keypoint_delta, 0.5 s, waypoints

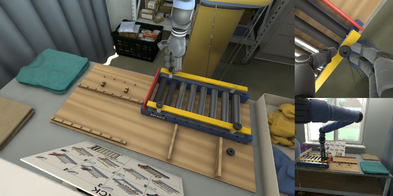R 125 515 560, 0 100 0, -22 0 98, 30, tips 0 -27 177, 15 25 178, -15 25 178. Base. Camera 653, 0 81 59, 100 0 0

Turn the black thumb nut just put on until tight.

R501500501531500531469500470t500500500i500500500m500499500 B500500500
